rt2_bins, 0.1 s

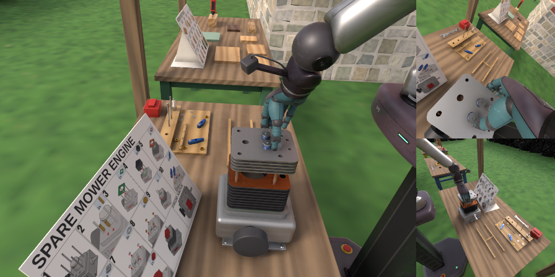R 408 36 264, 4 23 -97, 7 -97 -22, 72, tips 15 7 126, 21 95 126, 4 94 126, -13 92 121, -28 92 108. Base. Camera 530 558 628, 3 -81 -59, -100 -6 3

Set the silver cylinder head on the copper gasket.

0 128 128 125 128 128 128 104 128 128 128 128 128 128 128 128 128 128 128 128 128 128 128 128 128 128
